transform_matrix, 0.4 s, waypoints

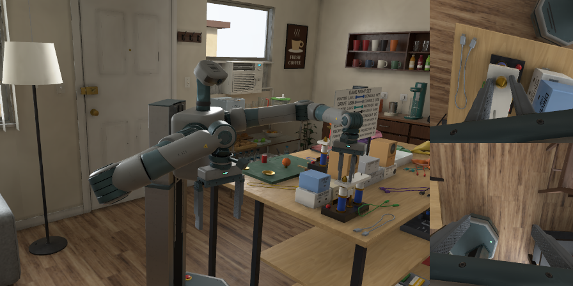R 285 -545 233, 0 0 -100, -63 -78 0, 128. L 682 114 193, 0 0 -100, -97 23 0, 33. Base. Camera 535 -1494 712, -26 93 -24, 96 28 3
right matrix: 0.777 -0.629 0.001 0.285 -0.629 -0.777 -0.004 -0.545 0.003 0.003 -1.000 0.233; gripper: 0.128
left matrix: -0.226 -0.974 0.000 0.682 -0.974 0.226 -0.003 0.114 0.003 -0.001 -1.000 0.193; gripper: 0.033
base: 0.000 0.000 0.000

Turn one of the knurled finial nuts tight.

right matrix: 0.777 -0.629 0.001 0.285 -0.629 -0.777 -0.006 -0.545 0.004 0.004 -1.000 0.233
left matrix: 0.028 -1.000 0.001 0.682 -1.000 -0.028 0.000 0.113 0.001 -0.001 -1.000 0.193; gripper: 0.015
